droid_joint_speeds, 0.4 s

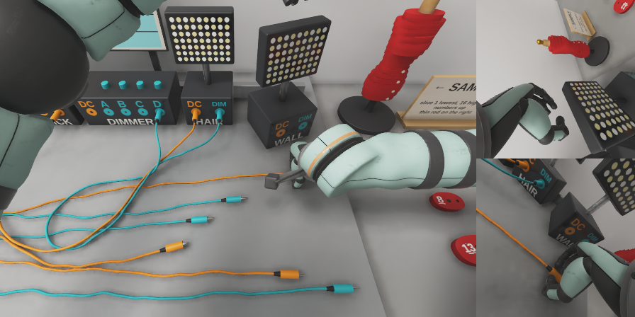R joints 90 60 -72 129 80 -107 127, 510 -117 802, 0 0 -100, 100 -5 0, 10, tips 15 23 90, 14 56 92, 6 37 63. L joints 124 20 -57 61 86 -99 32, 658 -94 1070, 45 36 -82, -62 79 0, 9, tips 15 -24 91, 15 -54 92, 6 -36 62. Torso joints 112. Base. Head 0 34. Camera 245 -1 1202, 61 0 -79, 0 -100 0

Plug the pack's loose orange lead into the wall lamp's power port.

[-0.03, -0.01, -0.01, -0.01, -0.04, 0.02, -0.01, 0.90, 0.000, 0.005, 0.000, 0.000, -0.006, -0.002, 0.000, 0.000, 0.000, 0.00, 0.00, 0.00, -0.01, 0.00, 0.00, -0.01, 0.89, 0.000, 0.000, 0.000, 0.000, 0.000, 0.000, 0.000, 0.000, 0.000, 0.000, 0.000, 0.000, 0.000, 0.00, 0.00]
